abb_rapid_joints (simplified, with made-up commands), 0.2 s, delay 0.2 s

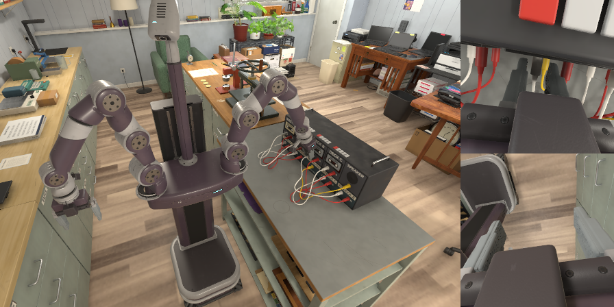R joints 70 5 -3 135 0 43 -70, 149 -435 185, 0 0 -100, 0 -100 0, 94. L joints 84 17 13 120 -30 7 38, 92 600 121, -2 41 -91, 100 4 0, 27. Torso joints 704. Base. Camera 831 -154 889, -73 30 -62, 39 92 0
T_ROB_R: MoveAbsJ [70.1,4.7,-2.7,135.2,0.0,42.9,-70.1], v10, fine, tool0;
T_ROB_R: g_MoveTo 94.0;
T_ROB_L: MoveAbsJ [83.6,16.7,12.8,120.1,-30.4,7.1,37.9], v10, fine, tool0;
T_ROB_L: g_MoveTo 27.3;
Set_torso [704.2];
Set_base [0.0,0.0,0.0];

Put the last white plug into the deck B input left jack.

T_ROB_L: MoveAbsJ [82.8,10.4,2.5,128.1,-12.7,16.6,20.7], v300, fine, tool0;
T_ROB_L: g_MoveTo 43.3;
Set_base [0.0,0.2,0.0];
